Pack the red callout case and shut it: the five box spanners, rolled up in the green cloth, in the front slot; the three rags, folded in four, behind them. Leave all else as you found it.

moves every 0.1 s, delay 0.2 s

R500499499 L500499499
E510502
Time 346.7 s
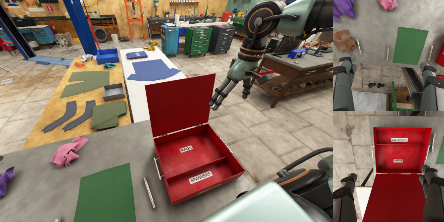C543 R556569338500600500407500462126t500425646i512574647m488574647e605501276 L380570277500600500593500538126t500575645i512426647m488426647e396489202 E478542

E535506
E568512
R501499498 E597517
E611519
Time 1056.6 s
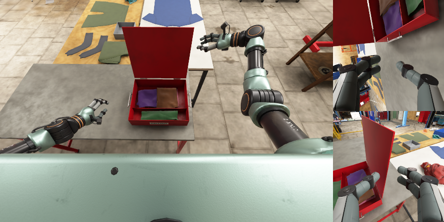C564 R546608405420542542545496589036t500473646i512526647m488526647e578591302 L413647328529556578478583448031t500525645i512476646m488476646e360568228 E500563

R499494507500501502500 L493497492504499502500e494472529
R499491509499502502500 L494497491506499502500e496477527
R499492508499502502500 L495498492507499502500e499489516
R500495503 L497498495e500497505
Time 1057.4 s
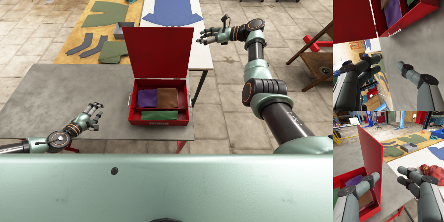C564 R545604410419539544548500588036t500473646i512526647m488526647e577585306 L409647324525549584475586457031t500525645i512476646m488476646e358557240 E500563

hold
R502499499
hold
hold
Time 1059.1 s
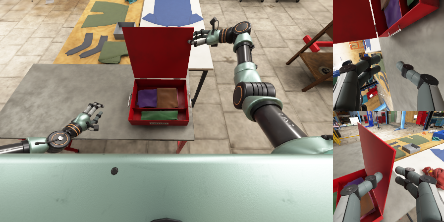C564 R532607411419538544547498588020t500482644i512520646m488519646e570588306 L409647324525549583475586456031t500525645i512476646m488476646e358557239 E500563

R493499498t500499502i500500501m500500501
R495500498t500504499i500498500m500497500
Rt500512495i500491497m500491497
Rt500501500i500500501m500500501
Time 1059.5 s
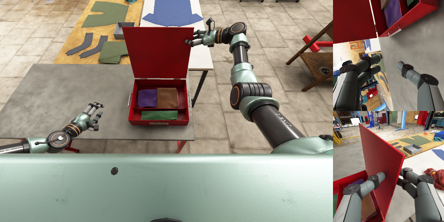C564 R528607411418538543547499588015t500484645i512517646m488517646e568589306 L409647324525549583475586456031t500525645i512476646m488476646e358557239 E500563

Rt500505499i500496499m500496499
R501499498t500491504i500503502m500504502
Rt500493502
R501499496500499500500t500494502
R501498494501499500500
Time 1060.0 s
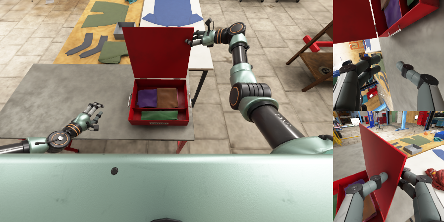C564 R528607411418538543547499588010t500487644i512514646m488514646e568589306 L409647324525549583475586456031t500525645i512476646m488476646e358557239 E500563

R501498493502499500500
R501498491503498500500
R501497489504498500500m500499500
R501497487504498501500
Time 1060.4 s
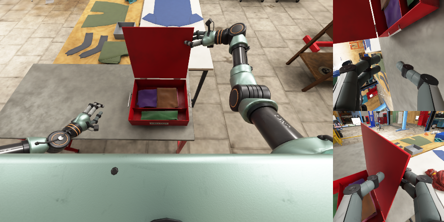C564 R528607409418537543545498589017t500483646i512518647m488517647e568592304 L409647324525549583475586456031t500525645i512476646m488476646e358557239 E500563

R501497486504497501500i500497499
R501498485505497500500i500496499m500497499
R501498484505497500500m500496499
R501498485505497500500i500495499
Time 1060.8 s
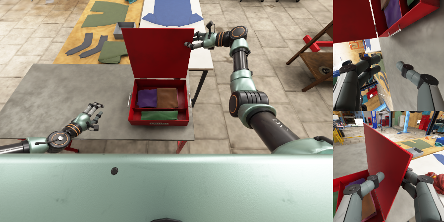C564 R528606404416534542542492590018t500483646i512519647m488518647e569597300 L409647324525549583475586456031t500525645i512476646m488476646e358557239 E500563

R501498486504497500500m500496499
R501499487504497500500i500495499m500496499
R501499489503498500500
R501499492502498500500
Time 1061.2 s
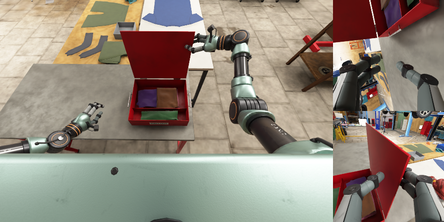C564 R528606399414532541538486591016t500483646i512517647m488516647e570602296 L409647324525549583475586456031t500525645i512476646m488476646e358557239 E500563

Ri500497499
hold
Rm500498499
hold
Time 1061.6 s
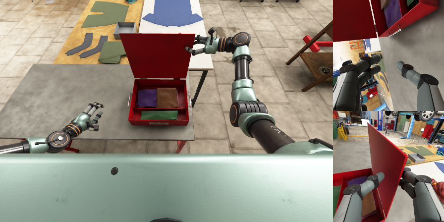C564 R528606397414531540536484592015t500483646i512515647m488515647e571602295 L409647324525549583475586456031t500525645i512476646m488476646e358557239 E500563

R500499497i500498499
R500499493502499500500m500499499
R501499488504498500500
R501500482506497499500i500498499
R501501478508496499500
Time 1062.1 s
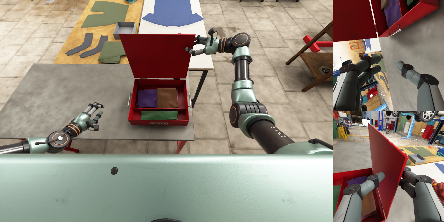C564 R528606395413530539535481592015t500483646i512515646m488515646e571604293 L409647324525549583475586456031t500525645i512476646m488476646e358557239 E500563

R501502476508495499500m500499500
R501503476508495499500
R501504477508495498500
R501505477508495498500
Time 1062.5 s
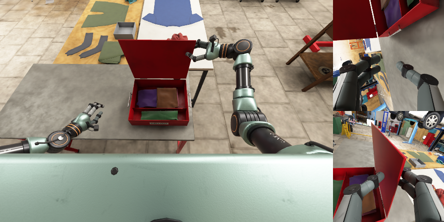C564 R527608386411528537528470591015t500483646i512515646m488516646e574610287 L409647324525549583475586456031t500525645i512476646m488476646e358557239 E500563

R501506477508495498500i500499499
R501506478508495498500
R501507478508495497500i500499500m500500501
R501508479507495497500
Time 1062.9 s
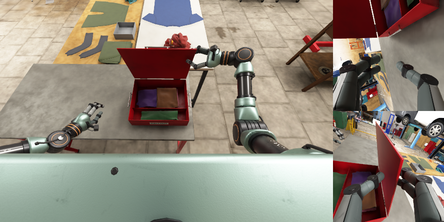C564 R527610376410527534521458588015t500483646i512515646m488515646e576615279 L409647324525549583475586456031t500525645i512476646m488476646e358557239 E500563

R501509479507496497500
R501509479508496497500i500499500
R501510479508496497500m500500499
R501510480508496497500
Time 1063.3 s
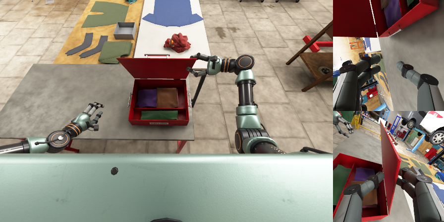C564 R527614368409528531513447584015t500483646i512516646m488516647e578618272 L409647324525549583475586456031t500525645i512476646m488476646e358557239 E500563

R501511481508496496500
R500512482507496496500i500500501
R500513481507497496500i500501500
R501513482508497496500
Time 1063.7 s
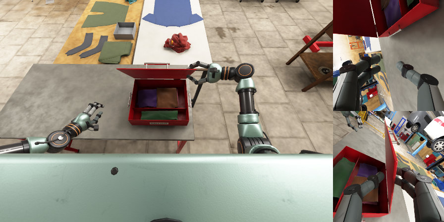C564 R527620360409529529505438578015t500483646i512515647m488515646e580621265 L409646325525549583475586456031t500525645i512476646m488476646e358557239 E500563

R501513483508497496500
R501514483507497496500
R501515484507497496500
R501516485508497497500
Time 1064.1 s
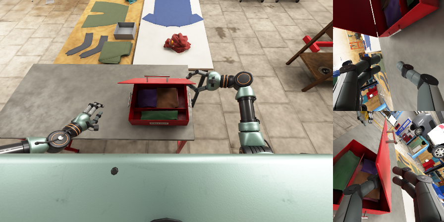C564 R527626352410532529498429570016t500482646i512516646m488516646e581623257 L409646325525549583475586456031t500525645i512476646m488476646e358557240 E500563

R500516485508497497500
R500517485507497496500
R501517487507497496500
R501517487508497496500
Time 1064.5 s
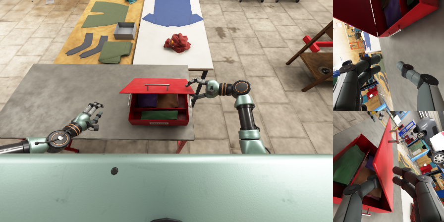C564 R527634346410533529490422562016t500482646i512516646m488516646e581625251 L409646325525549583475586456031t500525645i512476646m488476646e358557240 E500563

R501518488508498496500t500502499
R500518488508498496500
R500519489508498496500
R501519489508498496500
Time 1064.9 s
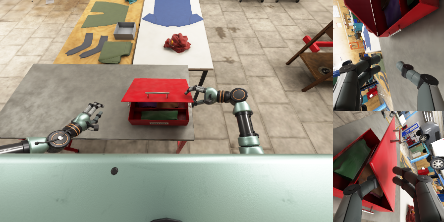C564 R527642341411536529483416552016t500482646i512516646m488516646e580626245 L409646325525549583475586456031t500525645i512476646m488476646e358557240 E500563

R501519490508498496500
R501519491508499497500
R501518493507499497500
R501515494506499498500t500502499
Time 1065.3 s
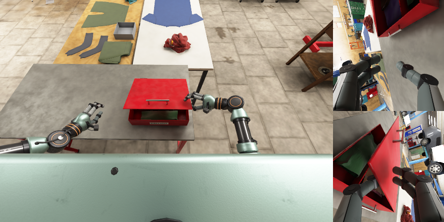C564 R527651338413537532477411541016t500482645i512516646m488516646e579627240 L409646325525549583475586456031t500525645i512476646m488476646e358557240 E500563

R501511496505500498500
R501507497503500498500
hold
Rt500503499
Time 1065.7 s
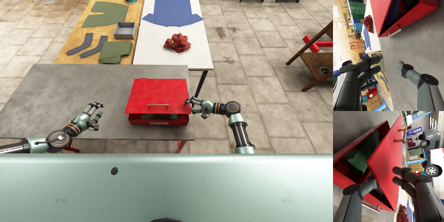C563 R527656336414537534474410534016t500482645i512516646m488516646e578627237 L409646325525549583475586456031t500525645i512476646m488476646e358557240 E500563

R501499499
Rt500503500
hold
R502501498501500500500
R503504497502500500500
R503505497503500500500
R503504498503500499500t500502499
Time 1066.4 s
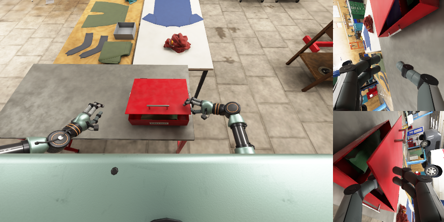C563 R527657336414537534474409533015t500483646i512516646m488516646e578627237 L409646325525549583475586456031t500525645i512476646m488476646e358557240 E500563

R504504498502500499500
R504504497502500499500
R504504497502500499500
R504504498502500499500
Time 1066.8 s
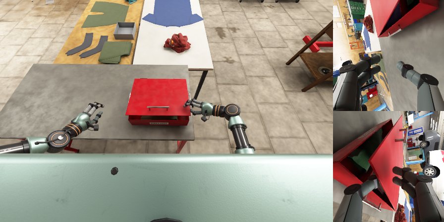C563 R529660335414537535473408530015t500483646i512516646m488516646e578627236 L409646325525549583475586456031t500525645i512476646m488476646e358557240 E500563

R504504498502500499500
R504504498502500500500
R504504498503500500500
R504504498503500499500
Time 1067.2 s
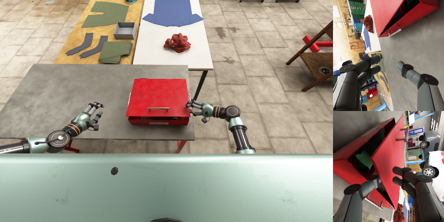C563 R530662335415537536472408527015t500483646i512516646m488516646e579627235 L409646325525549583475586456031t500525645i512476646m488476646e358557240 E500563

R504503498502499499500
R504502498502499499500
R504501499502500499500
R504502498502500499500t500501498
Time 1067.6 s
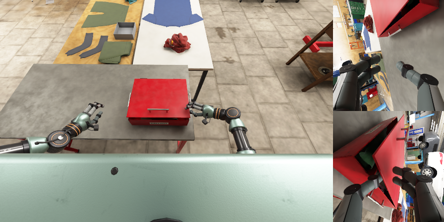C563 R531664334415537537470407523015t500483646i512516646m488516646e579626235 L409646325525549583475586456031t500525645i512476646m488476646e358557240 E500563

R504501498
R504500498t500501499
R503500499
R503500499
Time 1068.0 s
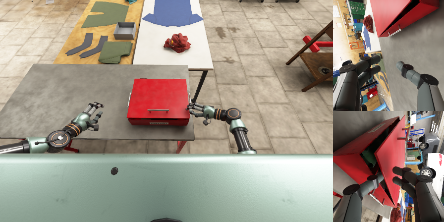C563 R532665334415537538469407521016t500482645i512516646m488516646e580626234 L409646325525549583475586456031t500525645i512476646m488476646e358557240 E500563

R503500499
R503500498
R503500498t500503500
R503501498
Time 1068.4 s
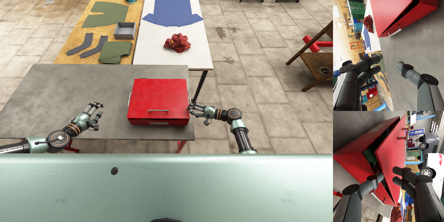C563 R533665334415537538469407521017t500482645i512516646m488516646e581626234 L409646325525549583475586456031t500525645i512476646m488476646e358557240 E500563

R503501499
R502501499
R501501499t500503499
R501502499
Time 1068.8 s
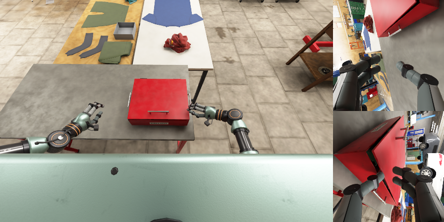C563 R534666334415537538469407521016t500482646i512516646m488516646e581626234 L409646325525549583475586456031t500525645i512476646m488476646e358557240 E500563

R502502498t500503499
R502501498
R503501498
R504501498
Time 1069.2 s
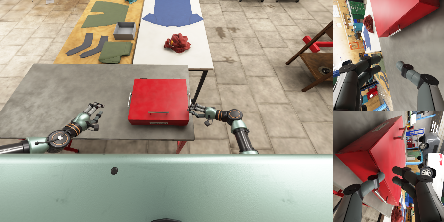C563 R535667334415537538469407521015t500484645i512516646m488516646e581626234 L409646325525549583475586456031t500525645i512476646m488476646e358557240 E500563

R505500498t500501500
R505500497t500499500
R506499497t500498500
R508498498
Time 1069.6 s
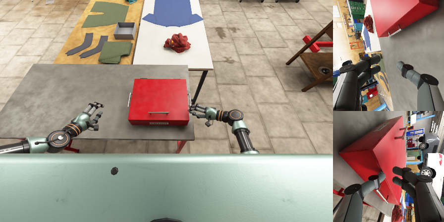C563 R536668333415537538469407521013t500485645i512516646m488516646e583625234 L409646325525549583475586456031t500525645i512476646m488476646e358557240 E500563

R509497498
R508497497
R508497497
R508497498
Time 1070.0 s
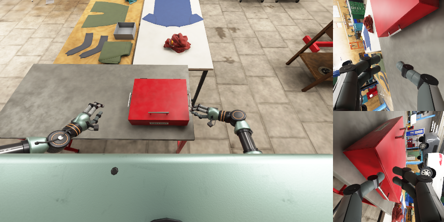C563 R539667332415537538469407521015t500483645i512516646m488516646e585624234 L409646325525549583475586456031t500525645i512476646m488476646e358557240 E500563

R505498498
hold
hold
hold
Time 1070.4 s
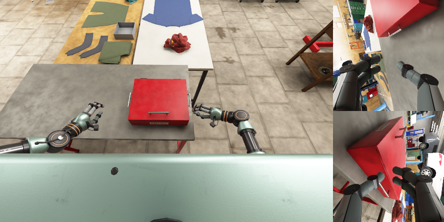C563 R542666332415537538469407521015t500483645i512516646m488516646e587624233 L409646325525549583475586456031t500525645i512476646m488476646e358557240 E500563

R502497498t500491500i500509500m500510500 Lt500509500i500492500m500491500
R505495497t500482500i500517500m500518500 Lt500517500i500483500m500483500
R508493496t500476500i500524500m500524500 Lt500522500i500478500m500478500
R510491495t500476500i500524500m500524500 Li500483500
R510491495i500517500
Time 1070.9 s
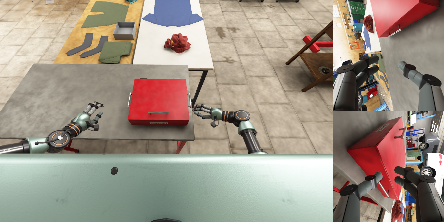C563 R543665331415537538469407521039t500471645i512527647m488527647e590622232 L409646325525549583475586456054t500536646i512465647m488465647e358557240 E500563

R509490495 Lm500496500
R509490494
R509490494 Lt500501500
R509490494
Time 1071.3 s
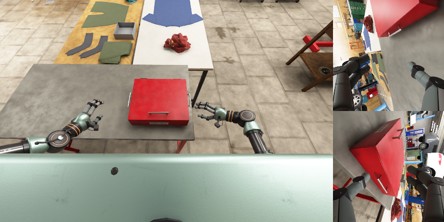C563 R547661330415537538469407522078t500452645i512547647m488547647e595620230 L409646325525549583475586456078t500548646i512453647m488453647e358557240 E500563

R508490494
R508490494
R508490493
R507489493
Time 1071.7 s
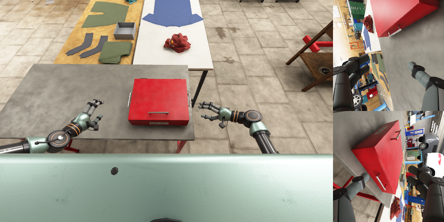C563 R550657327415537538469407521079t500451645i512548647m488547646e601616228 L409646325525549583475586456079t500549646i512452647m488452647e358557240 E500563

R508489493
R508489493
R507489493
R507489493
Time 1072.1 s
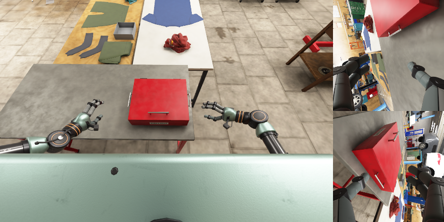C563 R554653325415537538469407522079t500451645i512548647m488547646e607611225 L409646325525549583475586456079t500549646i512452647m488452647e358557240 E500563

R507490493
R506489493
R506489493
R506489493
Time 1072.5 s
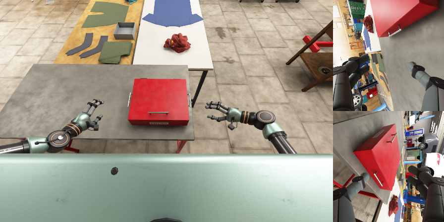C563 R556649322415537538469407521079t500451645i512548647m488547646e613605224 L409646325525549583475586456079t500549646i512452647m488452647e358557240 E500563

R505491494
R503493495
R502495496
hold
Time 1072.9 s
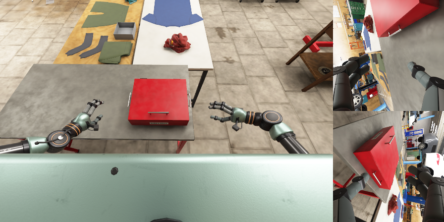C563 R559645320415537538469407521079t500451645i512548647m488547646e619598223 L409646325525549583475586456079t500549646i512452647m488452647e358557240 E500563

hold
hold
R500499499
hold
hold
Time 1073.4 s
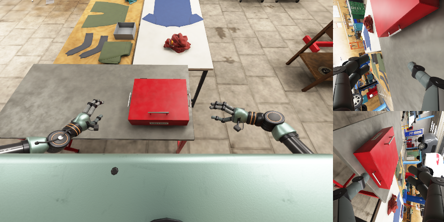C563 R559644319415537538469407521079t500451645i512548647m488547646e620597223 L409646325525549583475586456079t500549646i512452647m488452647e358557240 E500563

R499499499
hold
R500499499
hold
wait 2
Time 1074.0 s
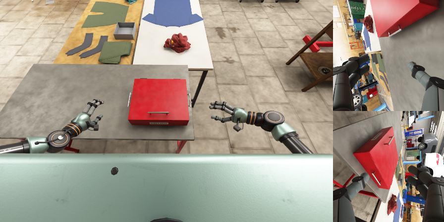C563 R559644319415537538469407521079t500451645i512548647m488547646e620597223 L409646325525549583475586456079t500549646i512452647m488452647e358557240 E500563

hold
hold
hold
hold
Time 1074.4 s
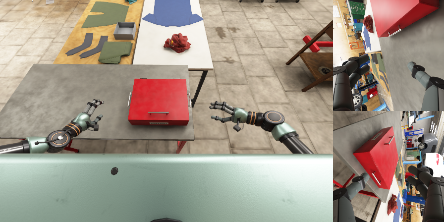C563 R559644319415537538469407521079t500451645i512548647m488547646e620597223 L409646325525549583475586456079t500549646i512452647m488452647e358557240 E500563

hold
hold
hold
hold
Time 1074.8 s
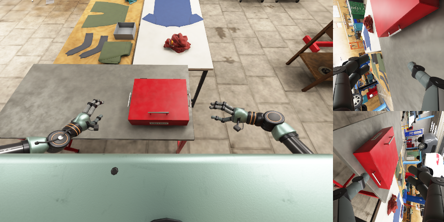C563 R559644319415537538469407521079t500451645i512548647m488547646e620597223 L409646325525549583475586456079t500549646i512452647m488452647e358557240 E500563

done
